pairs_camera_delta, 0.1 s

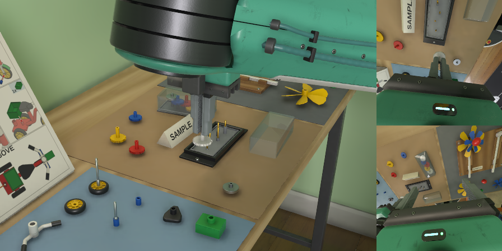R 48 -263 1055, -1 88 47, 55 -39 74, 110. L 24 1 878, -1 88 47, 87 23 -43, 6. Camera 503, 1 -88 -47

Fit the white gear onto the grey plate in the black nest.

R: position x=+0 y=+0 z=+0 rotation rx=+0.0 ry=+0.0 rz=+0.1 | L: position x=+9 y=-18 z=+36 rotation rx=+0.3 ry=+0.0 rz=+0.0 grip=+1
